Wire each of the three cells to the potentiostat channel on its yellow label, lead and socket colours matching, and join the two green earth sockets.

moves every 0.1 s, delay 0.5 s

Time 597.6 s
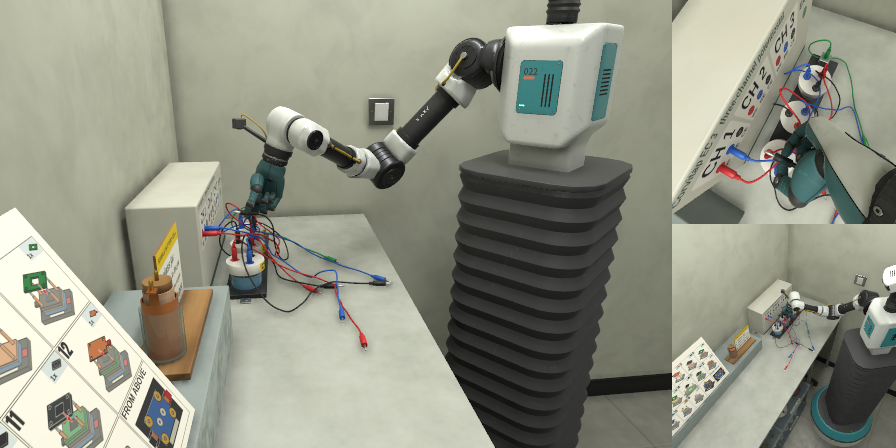C519 R442583511467570436484563576001t518535607i519555609m506546562r490543556l478542550e524565564

Rt501512494i503487492
hold
Rm500500501
hold
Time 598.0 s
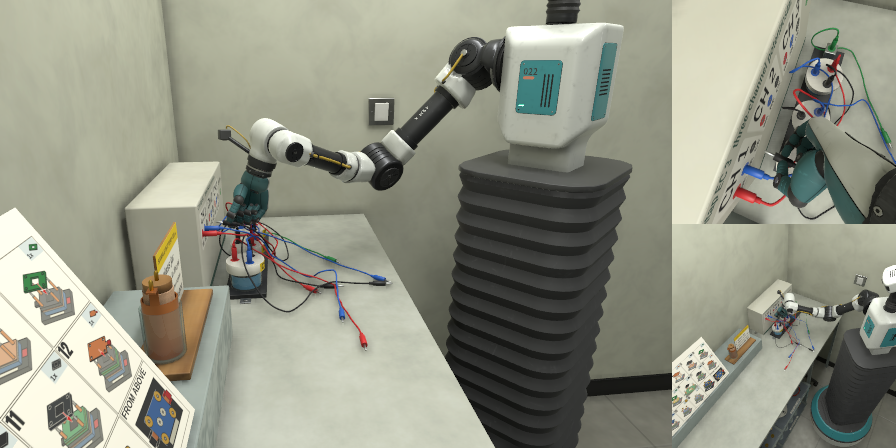C519 R432589510463569438491564576000t518535607i519555609m506545563r490543556l478542551e522563556

R501498499
hold
hold
hold
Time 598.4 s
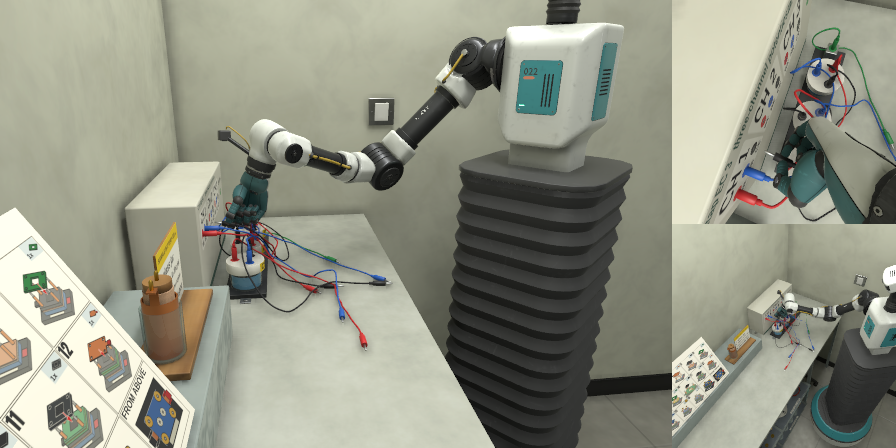C519 R432589510462569438491564576001t518535607i519555609m506546562r490543556l478542551e522563556

hold
R500497501500498498500
R498497501500495496500
R497496501500494495500
R498497501501494495500
R498497501501494495500
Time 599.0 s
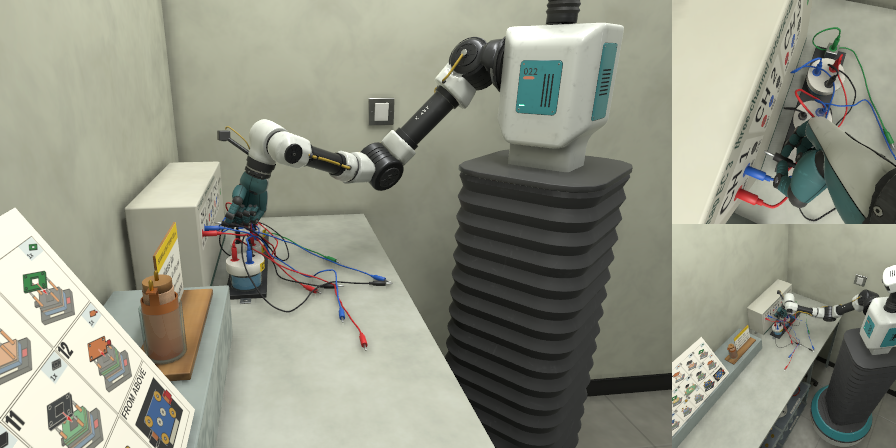C519 R432589510462569438491564576001t518535607i519555609m506546563r490543556l478542551e522563556

R498497500501495495500
R498496501501496496500
R498497500
R497498500
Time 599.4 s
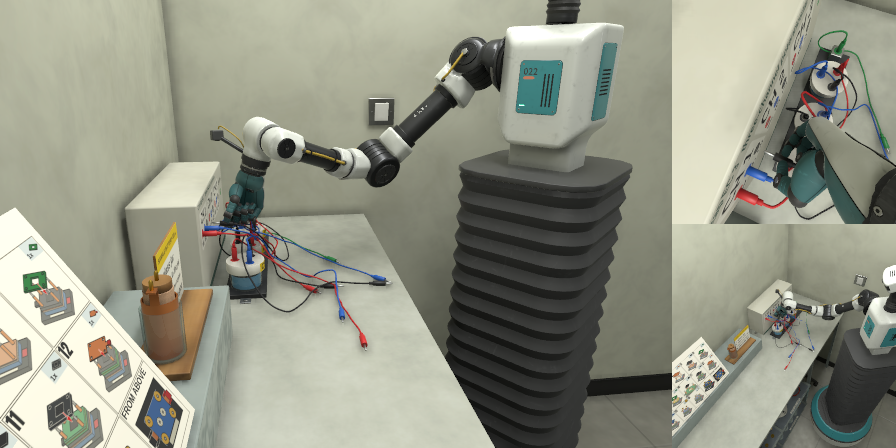C519 R431588510470570436489565576001t518535607i519555609m506546563r490543556l478542551e519561556

R497498499
R496497499
R497498500
R498498500
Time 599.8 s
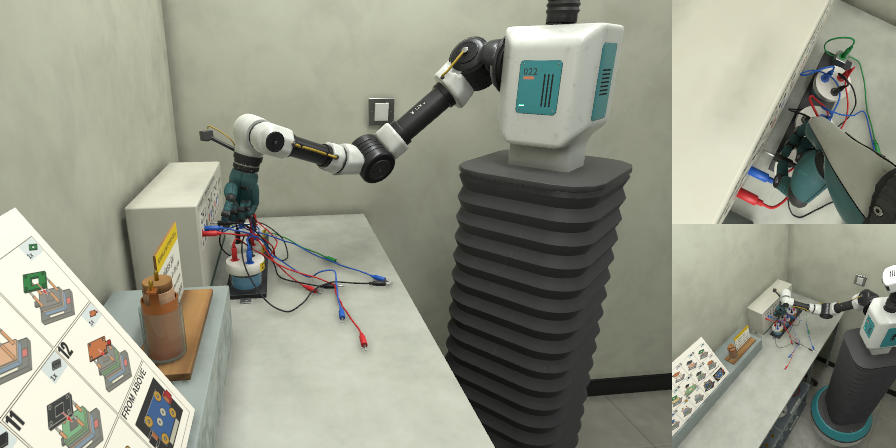C519 R430588511479573435488564576001t518535607i519555609m506546563r490543556l478542551e516558554

hold
hold
hold
hold
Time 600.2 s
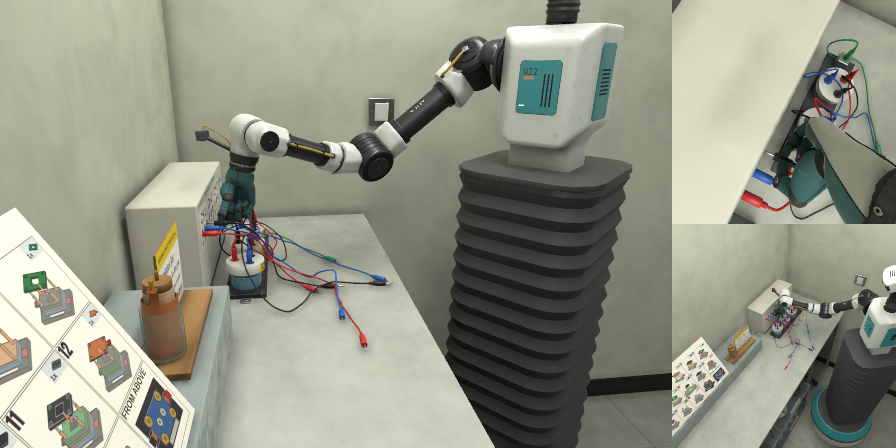C519 R428588510479573435488564576001t518535607i519555609m506546563r490543556l478542551e515556552

hold
R502497501
hold
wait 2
R501497500
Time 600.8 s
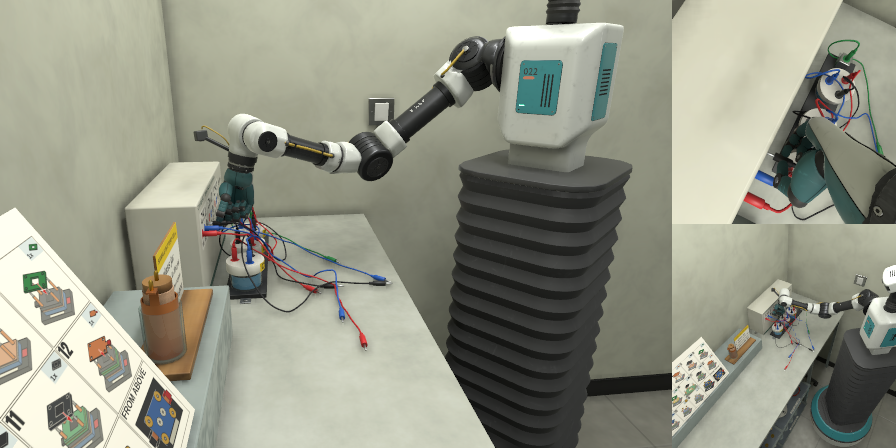C519 R427588510479573435488564576001t518535607i519555609m506546563r490543556l478542551e515556551

R499497500
R496497499
R495498499t502513493i503486490
R495498499t503516491i504484488
R495497499t503518490i504482486
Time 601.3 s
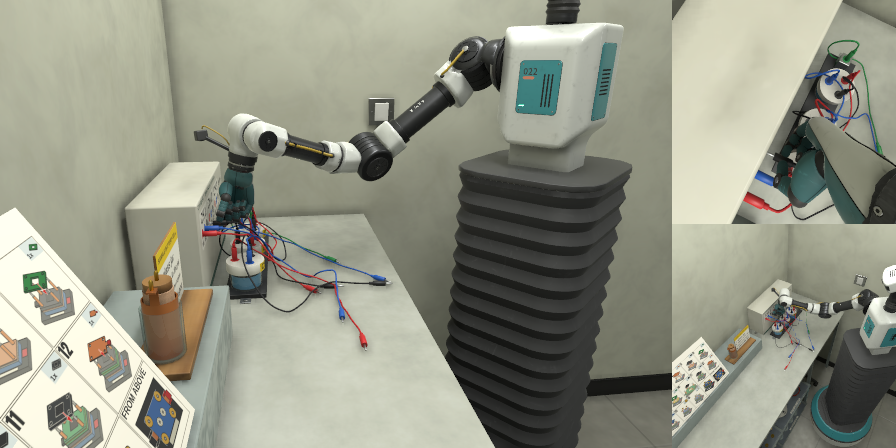C519 R427588511479573435488564576001t518535607i519555609m506546563r490543556l478542551e515556552

R495496499t503520488i505480484
R495496498t504522486i506478482
R495496498t504524484i506476480
R494496498
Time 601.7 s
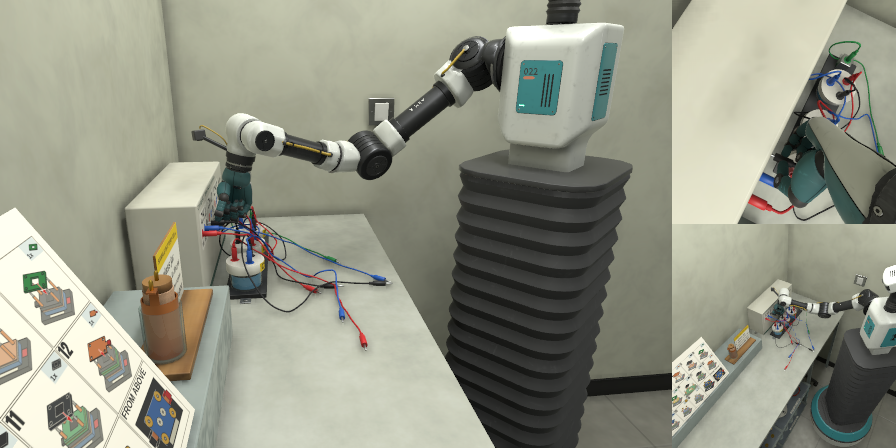C519 R426588510479573435488564576001t517535607i519555609m506546563r490543556l478542551e513554550

R494495498
R494495497i506476479
R493495497
R491494496
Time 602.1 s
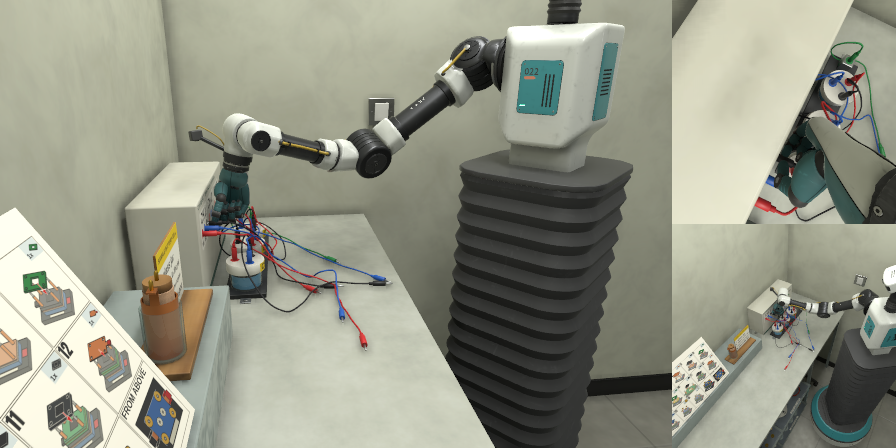C519 R425588510479573435489564576000t517535607i518555609m506546563r490543556l478542551e513553548

R490494496t505524483i506476480
R489494496
R499500499500500500500
R500500499
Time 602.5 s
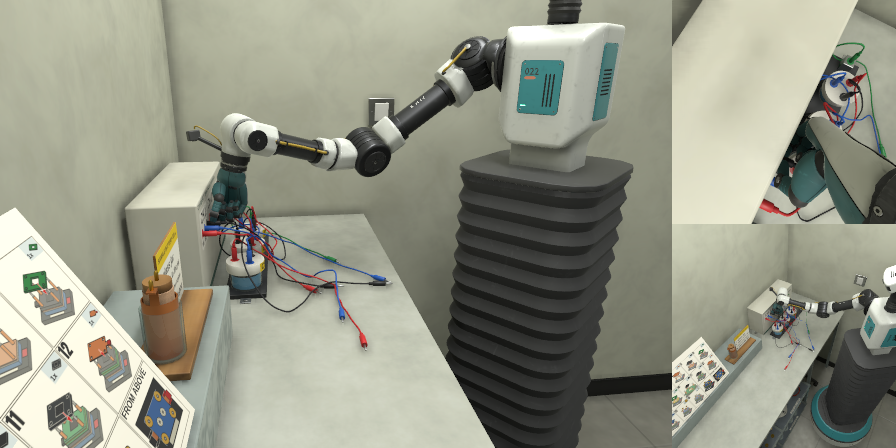C519 R424588510480573435489564576000t516536607i518555609m506546563r490543556l478542551e512552547

hold
hold
hold
hold
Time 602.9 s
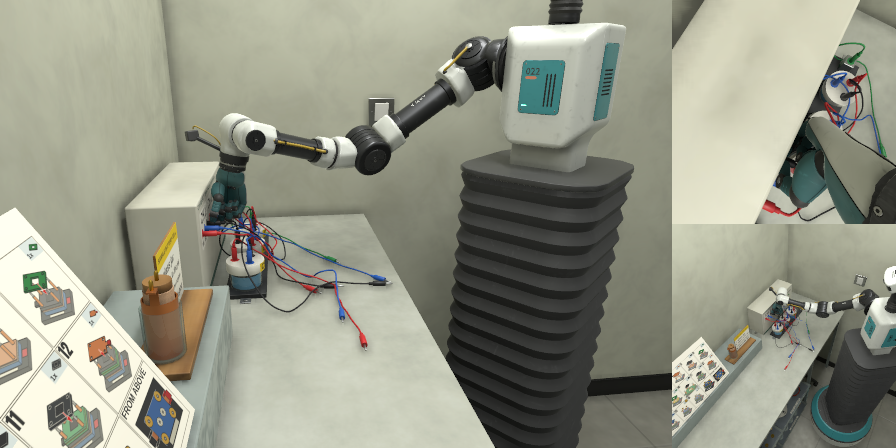C519 R423588510480573435490564576000t514536606i518556609m506546563r490543556l478542551e512552546

R500499498t503516491i503484489
R501499499t501503499i501497499
Rt500498500i500501500
R501499499t500496500i499504500
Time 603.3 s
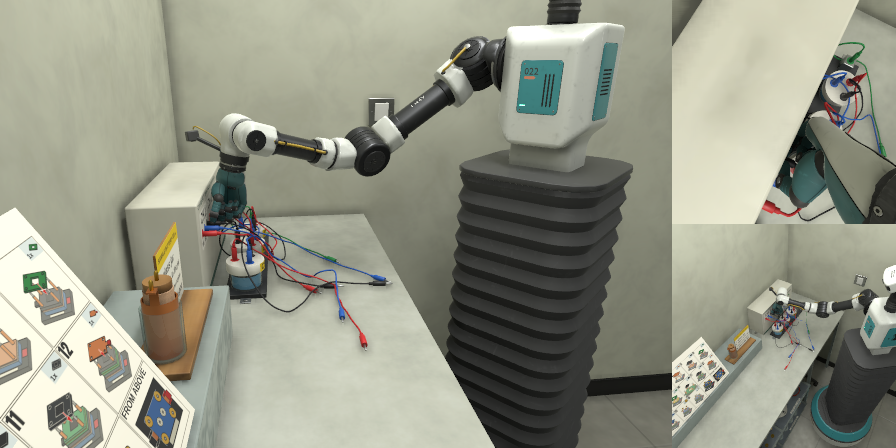C519 R423588510480574435490564576000t515536606i519555609m506546563r490543556l478542551e512552546

R503495501t500494500i498510499m500499502r500499501l500499501
R506489504t502493501i499509498m500499505r500499502l500500503
R511478512t502498500i499504499m500500506r500498506l500499503
R515470518501499501500t502498500i500503500m500500506r500499504l501498506
R517471517505492505500i500502500m500500505r500497504
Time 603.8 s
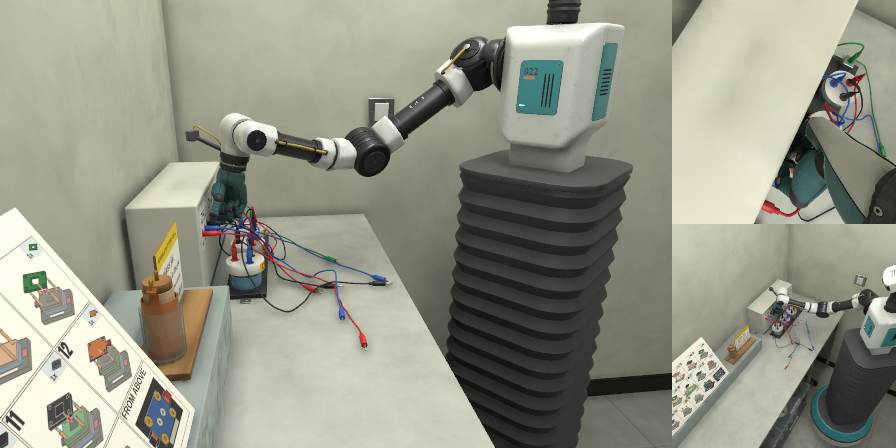C519 R423588510480574435490564576002t515534607i519556609m506546563r490543556l478542551e512552547

R517480512508485510500m500499504r500498503l500500503
R517490507510480513500m500499503r500499503l500500502
R518495503511479514500m500499502
R518498502511478514500
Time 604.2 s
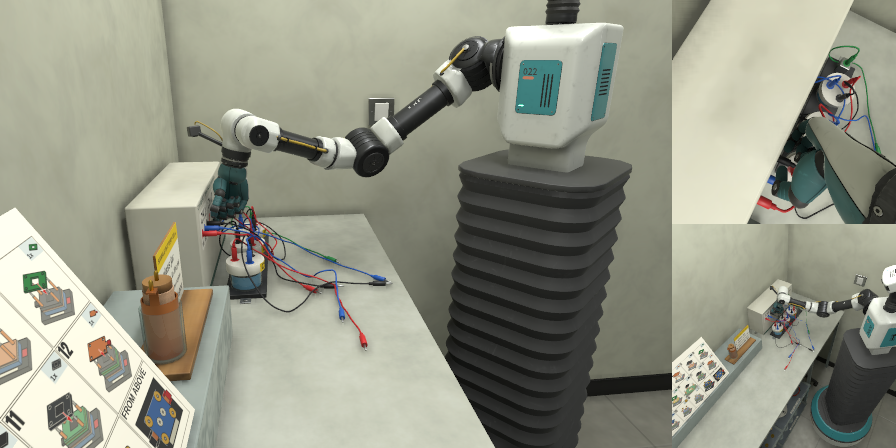C519 R425584512480574435490564576012t516528607i517565608m506545567r490542559l478541553e512553551

R518499501511478514500r500501501l501500501
R518500501511478514500r500501501
R519501500511479514500r500501501
R518501500511479515500
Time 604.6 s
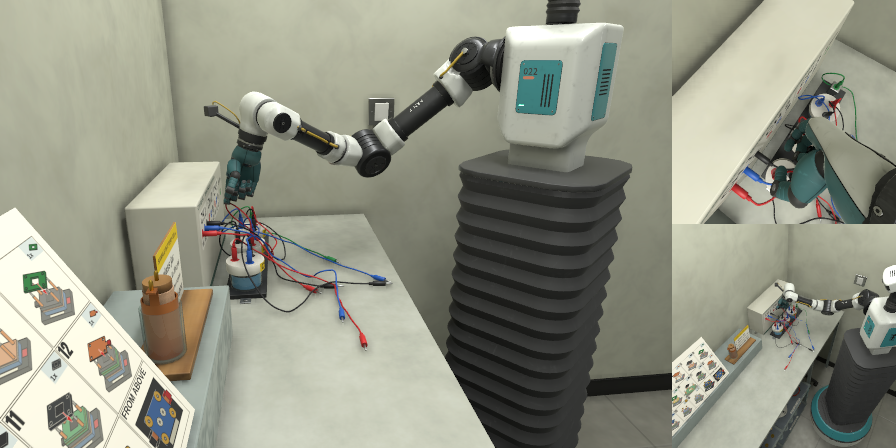C519 R432576518482578440464551578013t517527607i517567608m506544573r490539564l478540558e517558564

R516501499510479514500r500500501
R512500499508483512500
R507499500506489509500
R503499499503494504500
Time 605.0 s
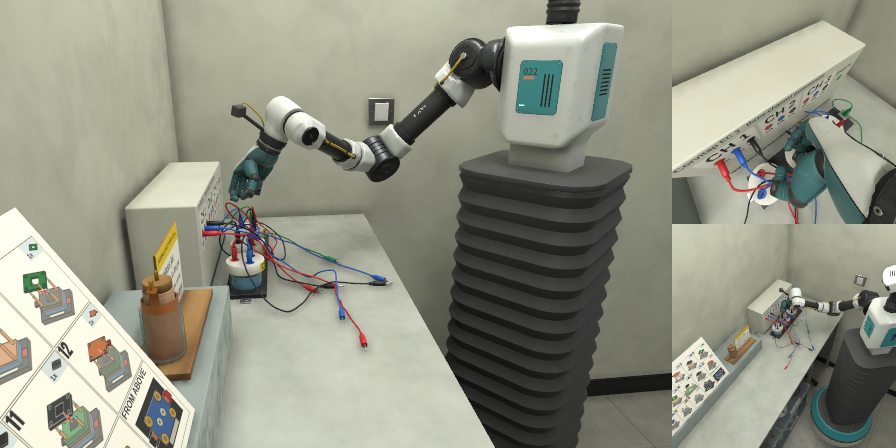C519 R439577519483584448432528568013t517527607i517567608m506543574r490540565l479540560e524563574

R501499499501498501500
R501499499
hold
hold
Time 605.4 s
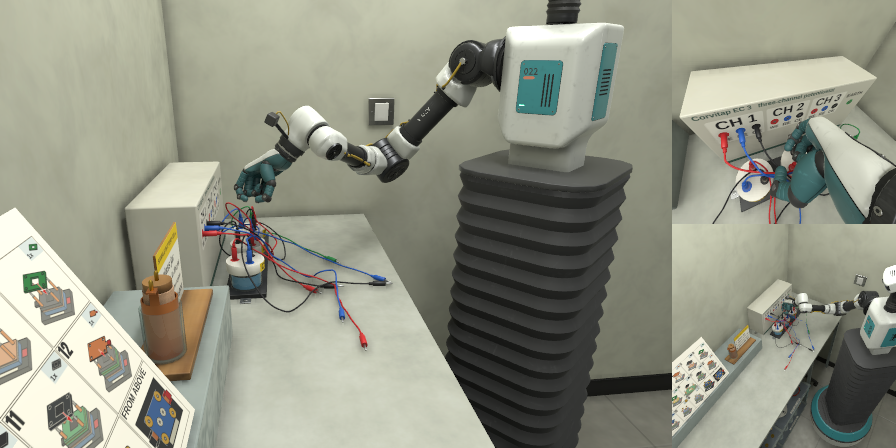C519 R445578519480587455415508551013t517527607i517567608m506543574r490540566l479540560e529564581

hold
R501499499
hold
R500499498
hold
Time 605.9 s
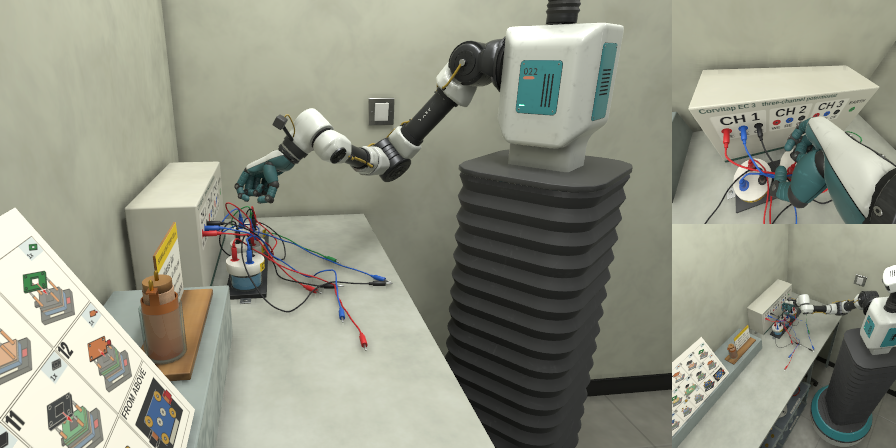C519 R445578519479587456412503547013t517527607i517567608m506543574r490540566l479540560e530565583

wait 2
B502503500
B508511500
B518522500
R502498494 B527532500
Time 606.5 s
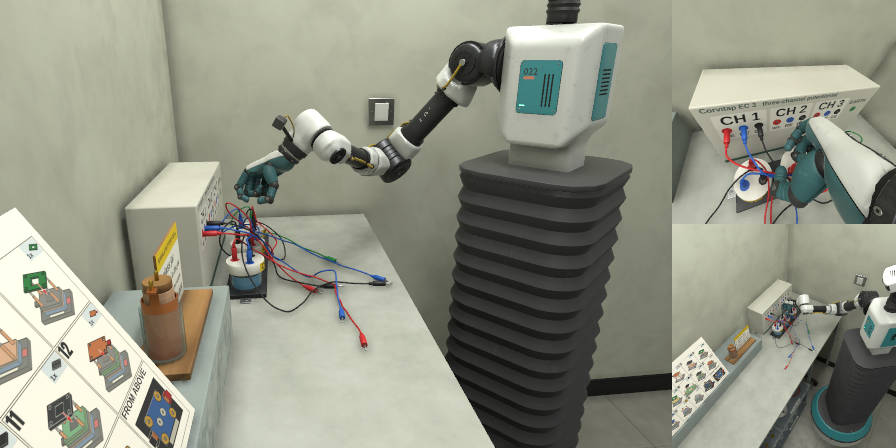C519 R445578519480587456412503547013t517527607i517567608m506543574r490540566l479540560e531565582

B534540499
B538545499
B539547500
B538546500
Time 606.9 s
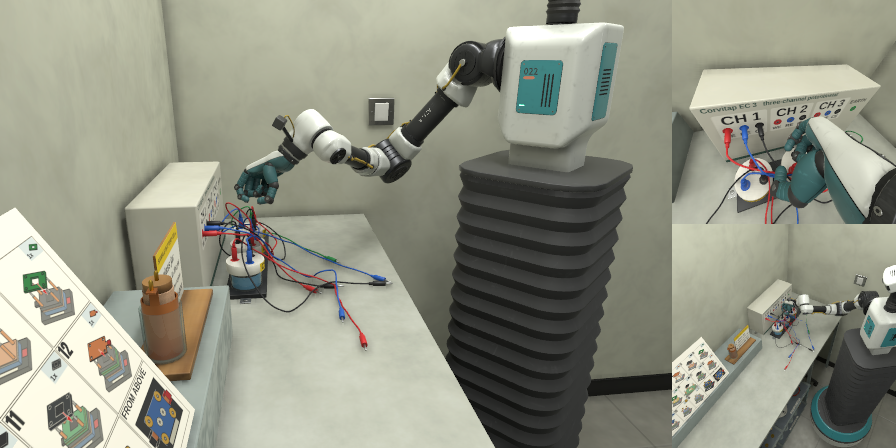C519 R445578518480587456412503547013t517527607i517567608m506543574r490540566l479540560e531565580

B533540500
B527532500
B518522500
B510511500
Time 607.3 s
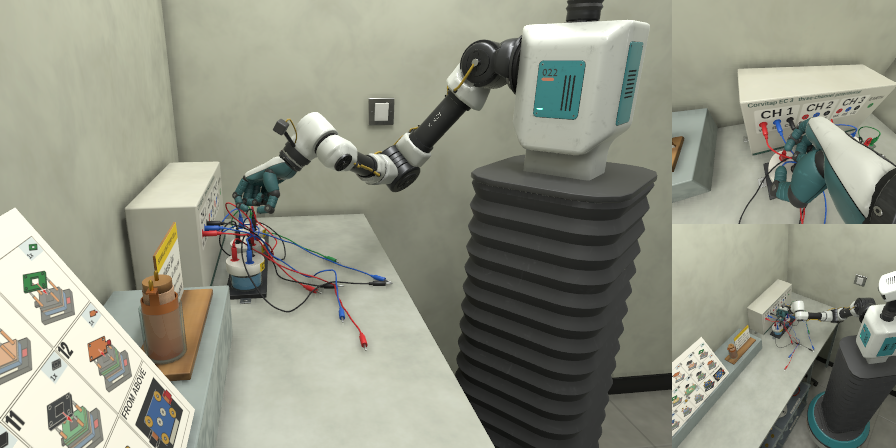C519 R448578496479587456412503547013t517527607i517567608m506543574r490540566l479540560e534566558

hold
hold
hold
hold
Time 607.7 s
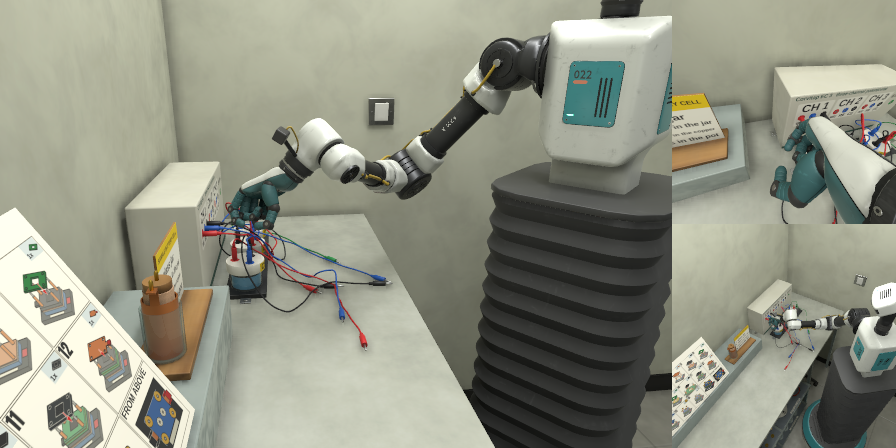C519 R451578473479588457412503547013t517527607i517567608m506543574r490540566l479540560e536564538

hold
hold
hold
hold
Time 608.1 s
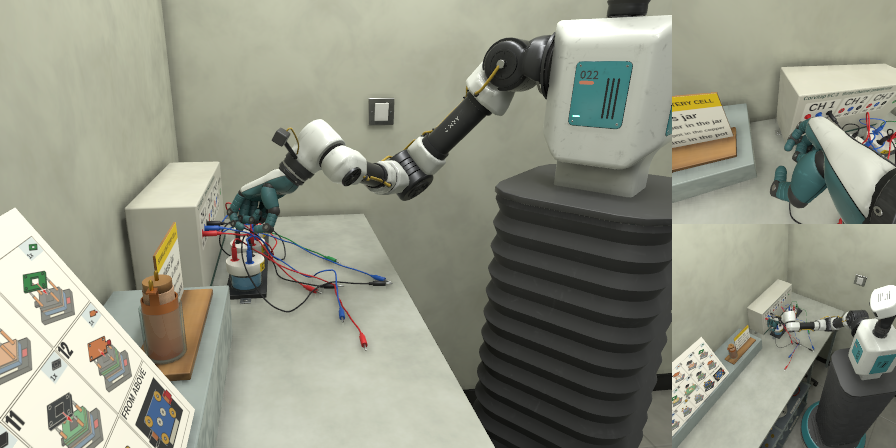C519 R451578471479587456412503547013t517527607i517567608m506543574r490540566l479540560e536564535

hold
hold
R507497497502496504500
R516496494505491507500
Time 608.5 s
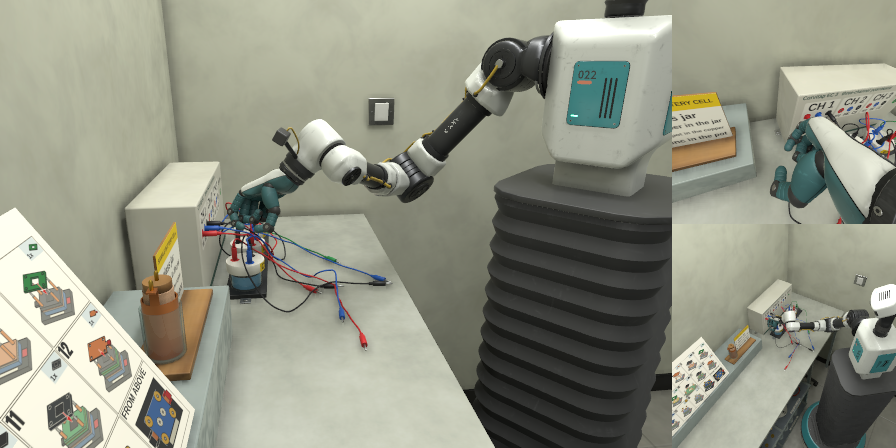C519 R451578470479587456412503547013t517527607i517567608m506543574r490540566l479540560e537565533

R532498490507485509500
R545500486508480510500
R552506485506479507500
R553511484503481504500
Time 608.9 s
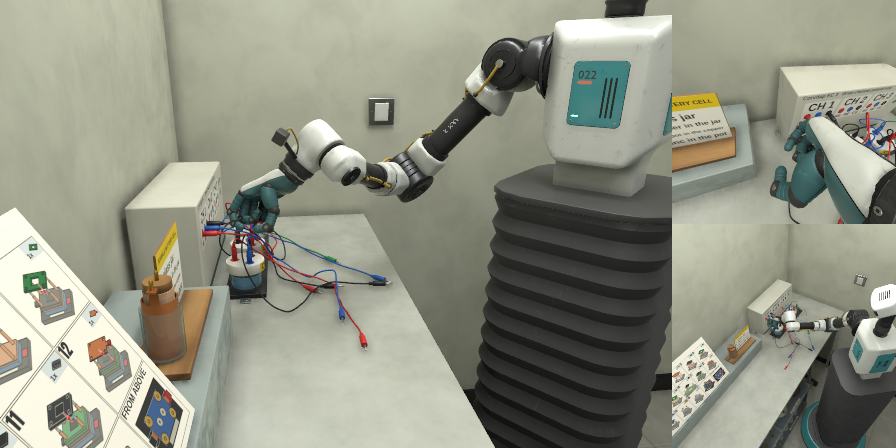C519 R451578470479587456412503547013t517527607i517567608m506543574r490540566l479540560e536565534

R552517485501483500500
R550522486499484498500
R548527488498486496500
R545532489497488494500
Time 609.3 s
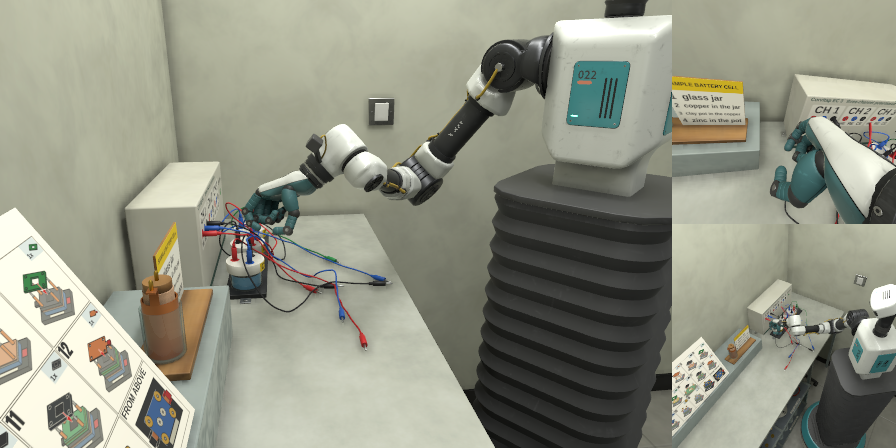C519 R462578467477589460405489529013t517527607i517567608m506543574r490540566l479540560e545569537

R539537490496491492500
R534543491497493491500
R522547494498495493500
R512547496499497495500
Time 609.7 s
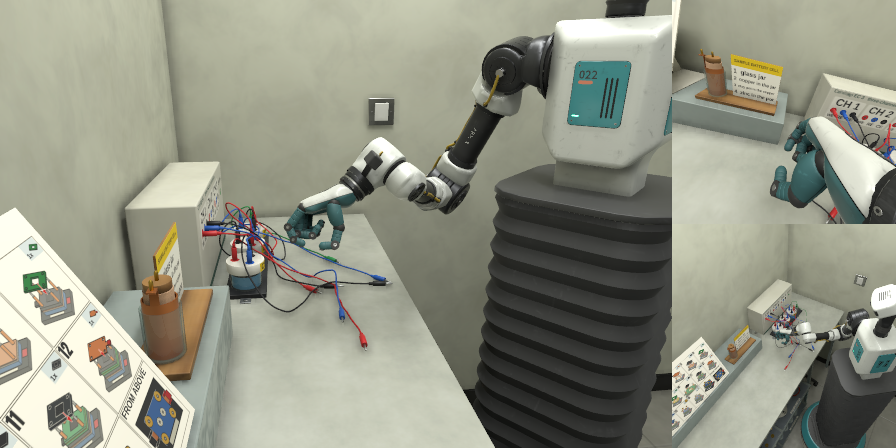C519 R484585461486589457401486504013t517527607i517567608m506543574r490540566l479540560e563575540

R505534498
R502519498
R500508499
hold
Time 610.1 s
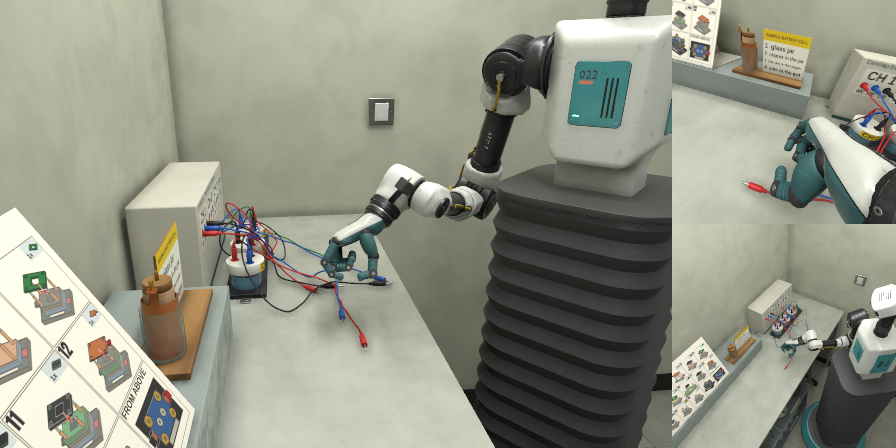C519 R502600457501588452401495490013t517527607i517567608m506543574r490540566l479540560e581578538

hold
hold
hold
hold
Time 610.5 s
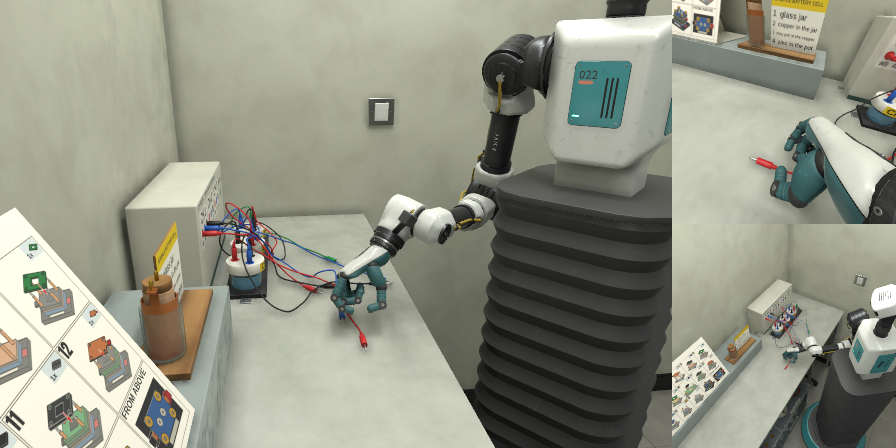C519 R505615456506587451401500488013t517527607i517567608m506543574r490540566l479540560e587579536

R499499498
hold
R499499498
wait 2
R502505491501501500500
R503511484
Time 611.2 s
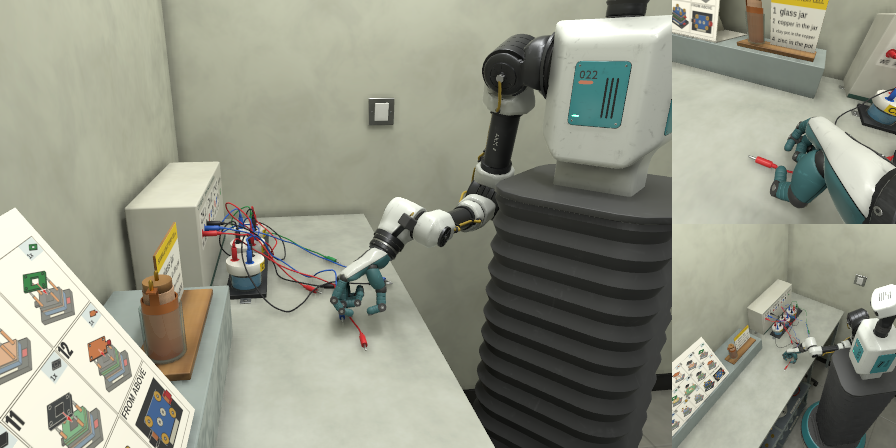C519 R505616456506587451401500488013t517527607i517567608m506543574r490540566l479540560e587579536

R504513481500502500500
R503512483
R502513488
R501514492
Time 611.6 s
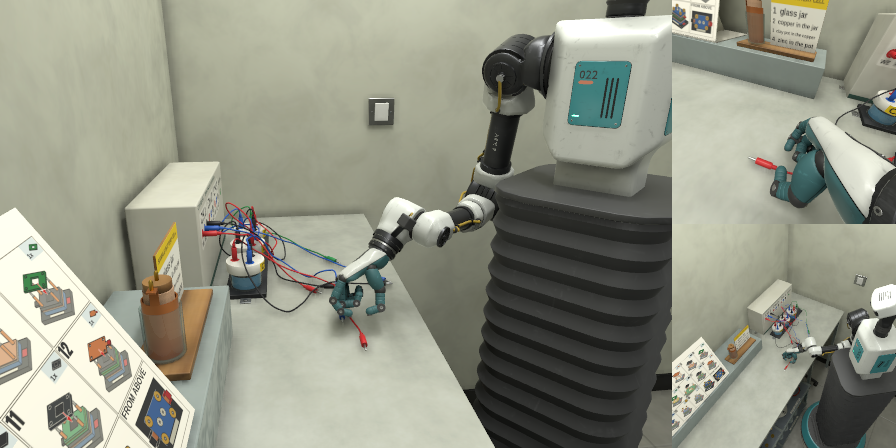C519 R504616456506587452401500488013t517527607i517567608m506543574r490540566l479540560e588580534

R501512496
R501508498
hold
hold
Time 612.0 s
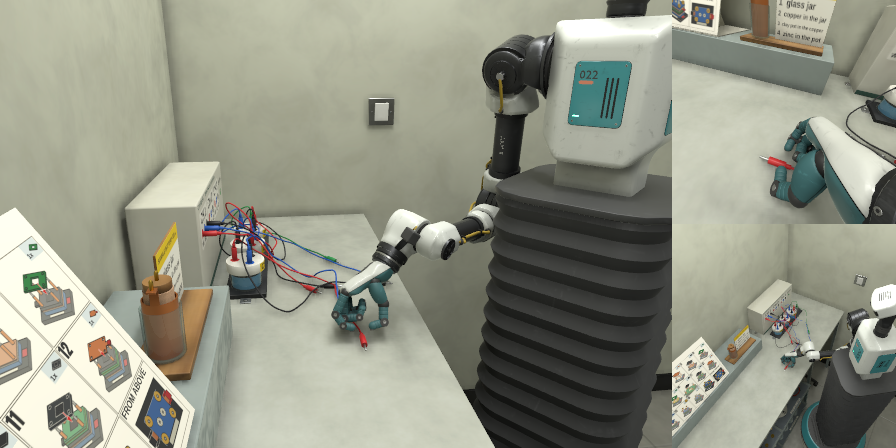C519 R506621450505587452400500490013t517527607i517567608m506543574r490540566l479540560e591582525

Rt500505500i501495500
R500501499
Ri500495500
R500501499i500495500
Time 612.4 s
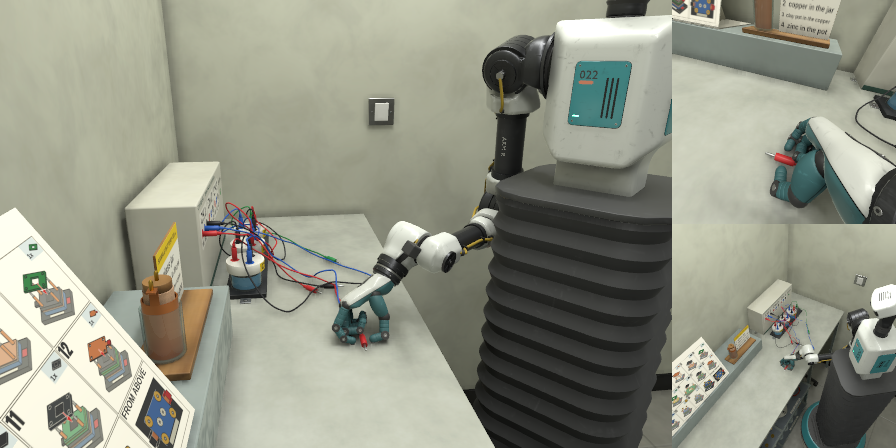C519 R506626448505587451401500490013t518527606i517567608m506543574r490540566l479540560e592583522

Ri500495500
Rt499502500i500495500
Rt499503500i500495500
Rt499504500i500495500
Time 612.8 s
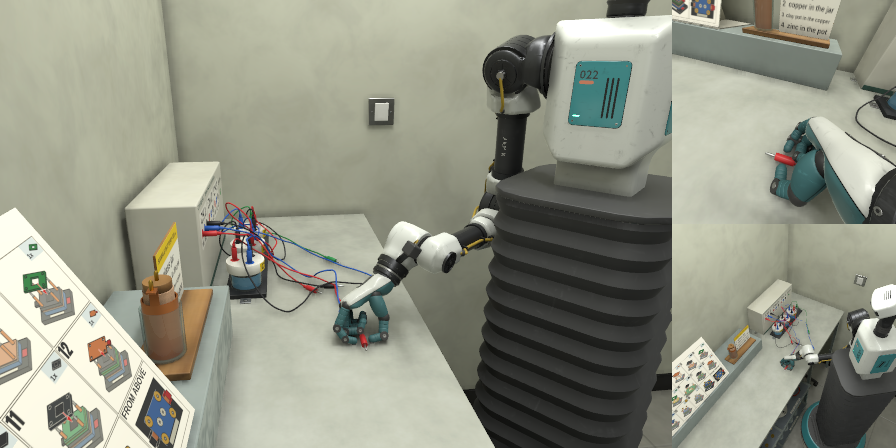C519 R506626448505587451401500490008t518530606i518563608m506543574r490540566l479540560e592583522

Rt500503498i501496498r500500499
Rt501512493i502488492m500500498r500500497l500500498
Rt503521486i505481485m500500497
Rt503523485i503480484m500500497r500500497l501500497
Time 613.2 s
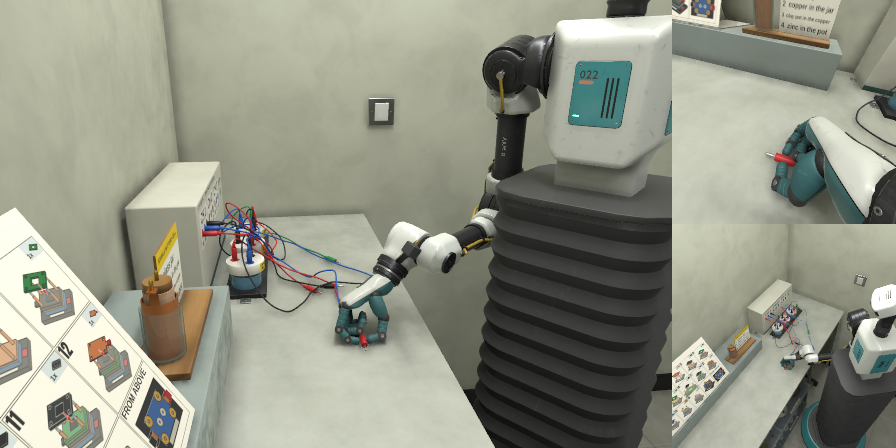C519 R506626448504587451401499490003t518532606i518558608m506543574r490540566l479540560e592583522

Rt503524485i501478484m500500497r500500497
Rm500500497r500500497l501500498
Ri505478484m500500497r500500497l500500498
Rm500500497r500500497l500500498
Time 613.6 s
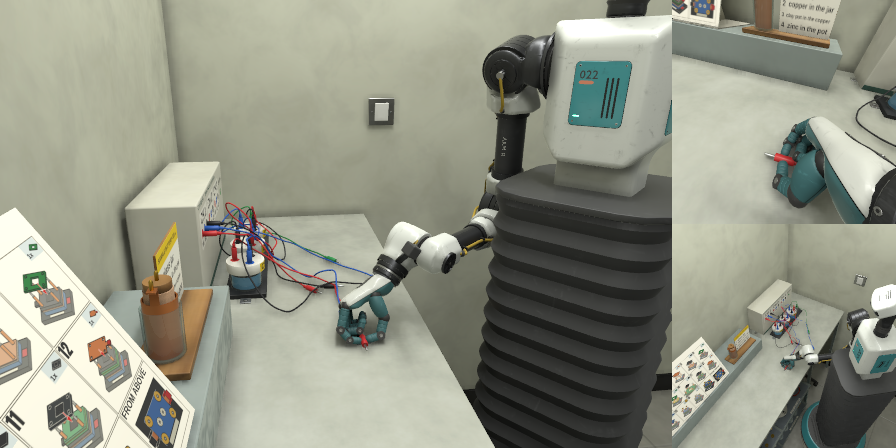C519 R506626448504587451400500490000t518534606i522555608m506543573r490540564l479540559e592583522

hold
Rm500500497r500501497l500501498
hold
hold
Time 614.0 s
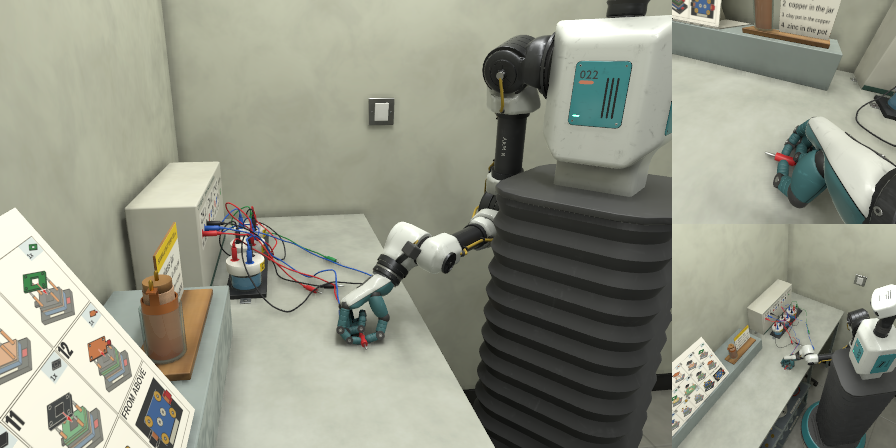C519 R506626448504587451400499490000t518535606i519555608m506543569r490540561l479540556e592583522

Rm500501498r500501499l500501498
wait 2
Rt504523485m500501499r499502499
hold
R500500499501502499500
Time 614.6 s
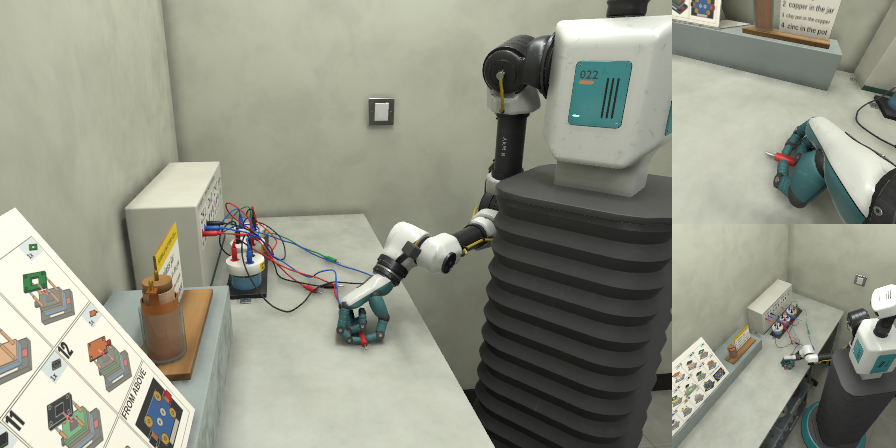C519 R506626448504587451401499490000t518535606i519555608m506544563r490541557l478541551e592583522

R495496499501505499500
R488491498500508500500
R479486498500513500500t503521487i505480485
R472484499500516500500t502517491i504484489m500500499r500501499l500501499
R466485501500517500500t502512494i503488492r500501498
R464488503501517500500t501510494i502489493r500501499
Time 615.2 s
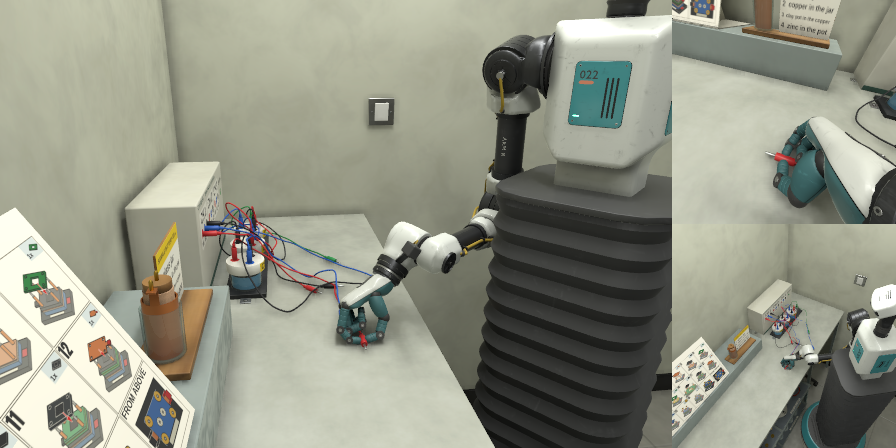C519 R505626448504588452400500491000t518535606i519555608m506545562r490543556l478542551e592583522

R463489504501516500500
R464490506501515501500m500500501r500500501
R465490509500514501500
R468490511500513500500
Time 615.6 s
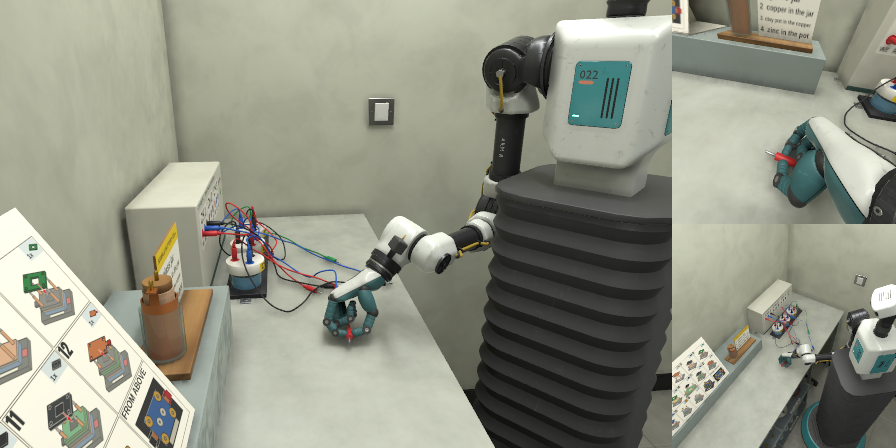C519 R497622447497587452400500508000t518535606i519555608m506545562r490543556l478542551e588584518

R475491510500510500500
R484493507501506500500t503512494l501499501
R493496503501503500500
hold
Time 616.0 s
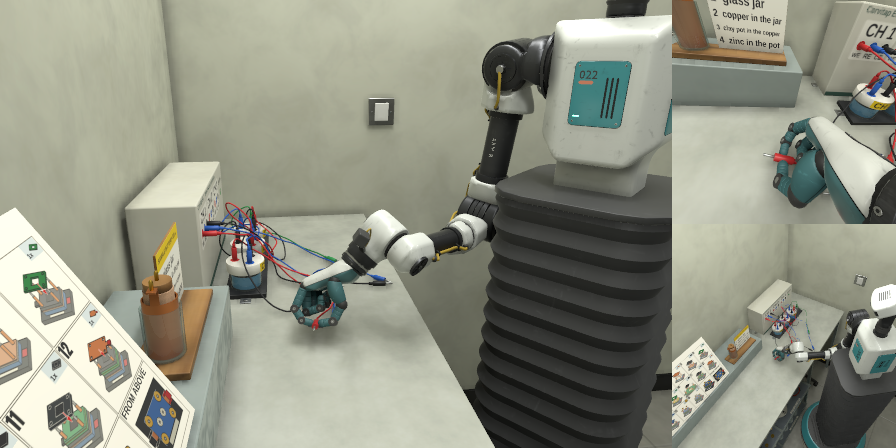C519 R481617450486588454405500530000t517535606i523555608m506545562r490544555l478543550e576584513

hold
hold
Rt504512494i498488492
R501499500
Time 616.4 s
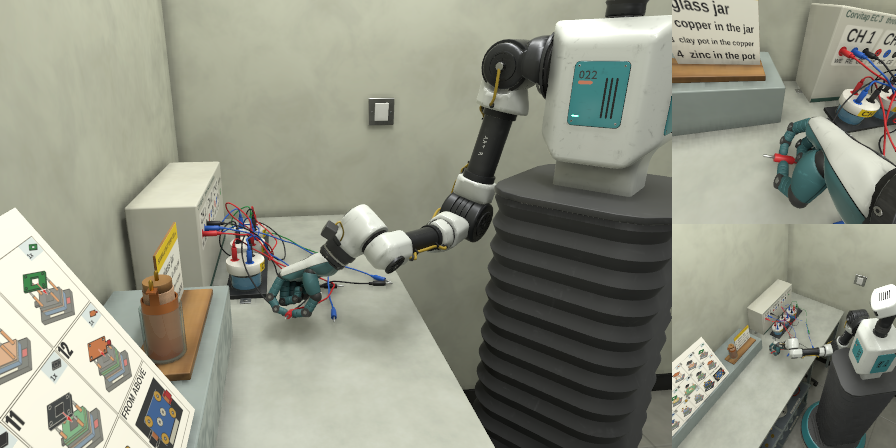C519 R469614454479588457410500544000t517535606i523555608m506545562r490543556l478542550e566583512

R502499500
R502499500t503512494i501490493
hold
hold
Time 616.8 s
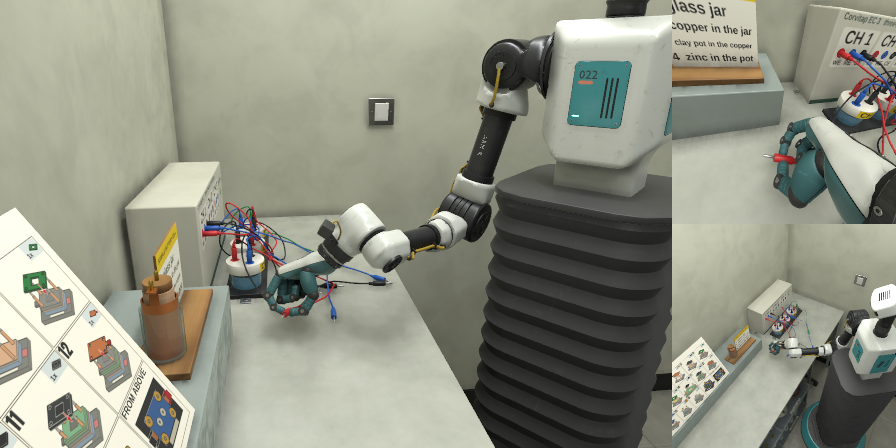C519 R469614454479588457411500545000t517535606i523555608m506545562r490543556l478542551e566583512

hold
hold
R501493500
R501484500499501500500
